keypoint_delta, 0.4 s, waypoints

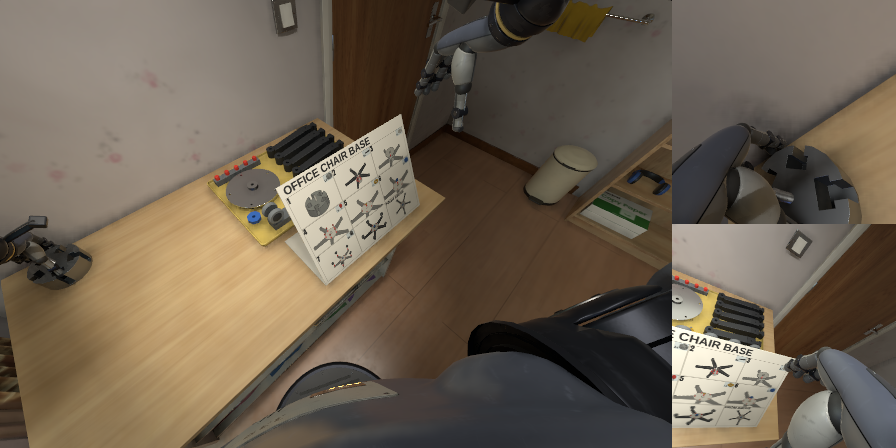R 175 228 414, 0 100 0, -30 0 95, 96, tips 15 -12 123, 21 106 124, 4 106 125, -13 107 122, -28 104 102. L -771 610 321, 0 100 0, 72 0 -69, 96, tips 15 10 124, 24 -103 125, 6 -104 125, -10 -40 66, -22 -39 59. Base. Head -17 54. Camera 652, 0 81 58, 100 0 0

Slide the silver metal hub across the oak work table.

R501501500 L500499500491500506507500493t500492502i500507501m500510500r501500500l501500501 B501500500 E500499
